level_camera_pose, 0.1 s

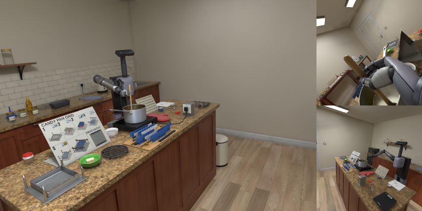R -282 362 1875, 91 5 -41, -41 4 -91, 10, tips 14 24 105, 22 46 105, 7 46 105, -9 37 46. Base. Camera 657, -2 26 97, 100 8 0
R430591719591505459459504409010t500500500i500500500m500500500r500500500 B500500500

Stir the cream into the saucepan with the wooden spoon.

R422590708591505459459504409000t504529488i495487494m498488493
